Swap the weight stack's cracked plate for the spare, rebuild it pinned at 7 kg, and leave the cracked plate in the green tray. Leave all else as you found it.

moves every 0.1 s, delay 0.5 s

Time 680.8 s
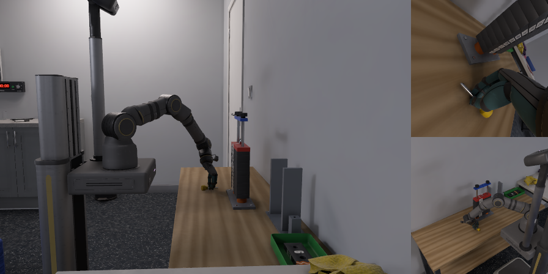C508 R507608613488599494542500409006t512529605i520548605m505547606e462510593

Ri500506500
Rt500501500i501502500m500499500
R500493499t500496500i500504500m500504500
R500484499t500492500i500506500m500507500
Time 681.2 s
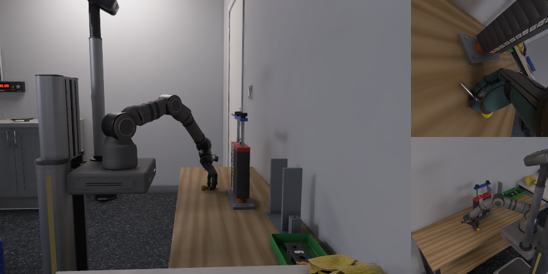C508 R507608613488599494542500409024t512521605i520557605m505558606e462510593

R499477499501500498500
R496475498503500495500
R492480496505500490500
R488487494507500485500
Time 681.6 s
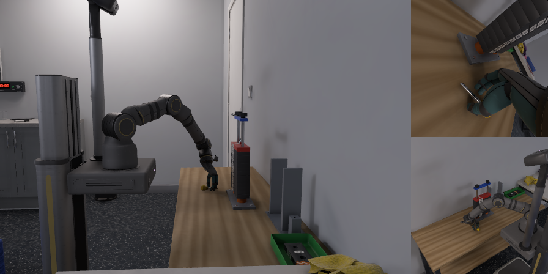C508 R507608613488599494542500409030t512518605i520562605m505561606e462510593

R485494492509500482500
R484497491509500480500
R483499491510500479500e469479506
R484499492510501479500e467484509
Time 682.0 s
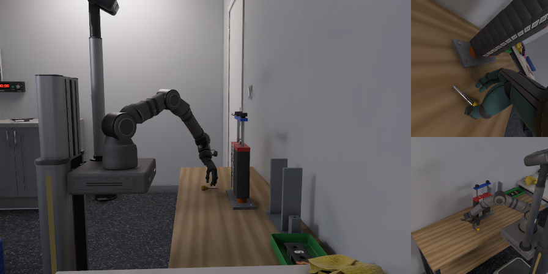C508 R506600613493600497542500409044t512511605i520568605m505567606e459502591

R484499492510501479500
R484499492510501479500
R484500491509500479500
R484500491510500479500
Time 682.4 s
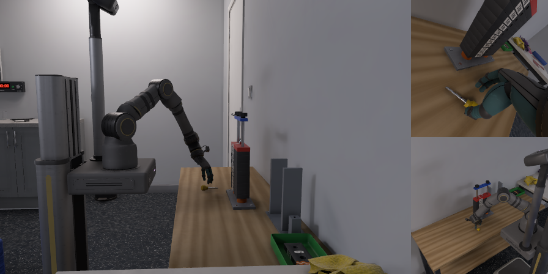C508 R502599611517598508542500409044t512511605i520568605m505567606e450492591

R484500492510500479500
R484500492510500479500
R485500492510501479500
R486500492509501479500
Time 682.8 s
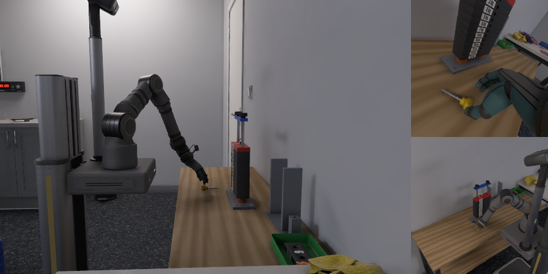C508 R497599609541589519542500409044t512511605i520568605m505567606e439489596

R488500493508501482500
R491500494507500486500
R495500497505500491500
R498500498
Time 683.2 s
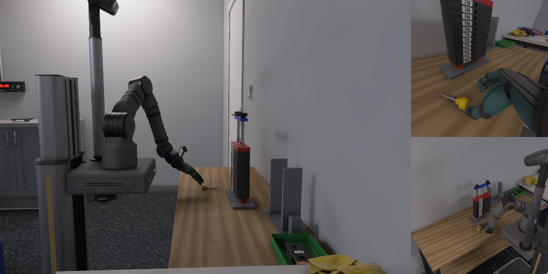C508 R491598606562573528542500409044t512511605i520568605m505567606e427493601

hold
hold
R501501500
R506504502
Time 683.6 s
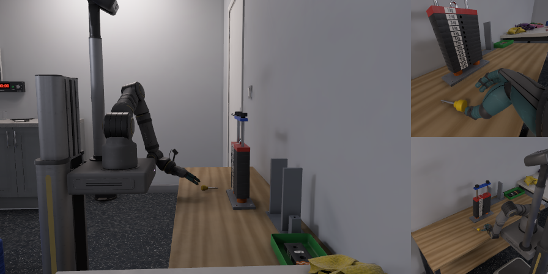C508 R488598605574558534542500409044t512511605i520568605m505567606e419498605

R512509506500501501500
R518513509
R521516510500501501500e510519508
R518516509
R514514506t500504500i500497501m500497500
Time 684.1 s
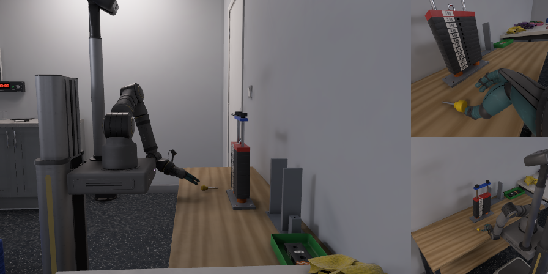C508 R488598605575557534542500409044t512511605i520568605m505567606e419500606

R510513504t500510500i500492501m500491500
R507511502t500513500i500488500m500487500
R504508501t500512500i500487500m500487500
Rt500509500i500493500m500494500
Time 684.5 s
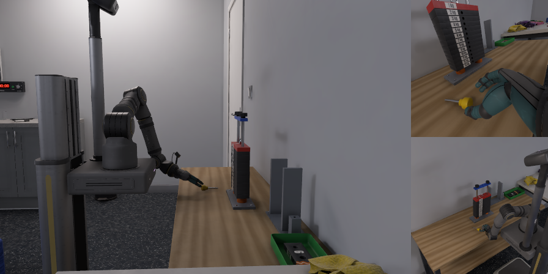C508 R495604608575558533540500409044t512511605i520568605m505567606e423506609

Rt500500499i500498499m500498499
Rt501507498i499496499m500496498
Rt501513496i499493498m500493497
Rt502518494i499491497m499491496
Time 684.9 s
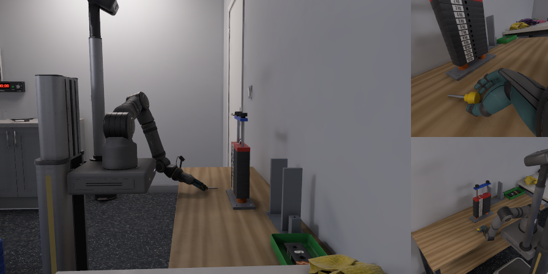C508 R497607610575558533540500409024t512521605i520558606m505557606e424510610

Ri499491497
Rt501518494i499490497m499490496
hold
Ri498490497
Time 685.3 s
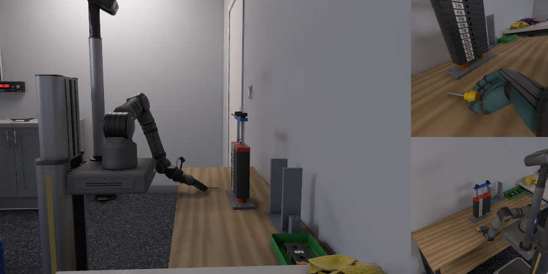C508 R498608610575558533540500409020t513522605i520555606m506554606e424510610

hold
R500499500
R500494500
R500487500
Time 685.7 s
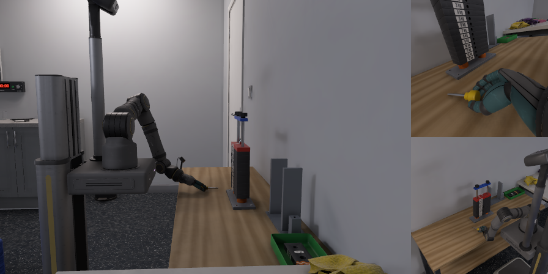C508 R498608610575558533541500409018t513523604i521555605m505554605e424510610

R501480499t501512497i499492498m500493498
R501477499
R501478499
R501482499i499493498
